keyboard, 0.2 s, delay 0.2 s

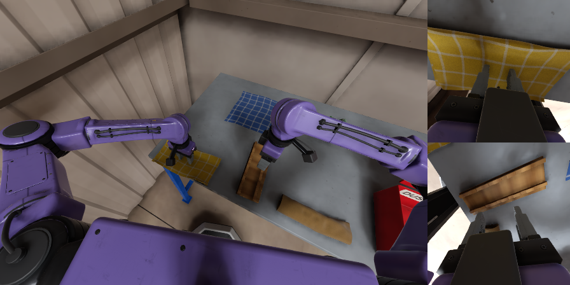R 181 467 246, 0 100 0, 58 0 81, 60. L -119 581 309, 0 100 0, 90 0 -43, 38. Base. Head 9 56. Camera 600, 0 83 56, 100 0 0

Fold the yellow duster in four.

L> f1
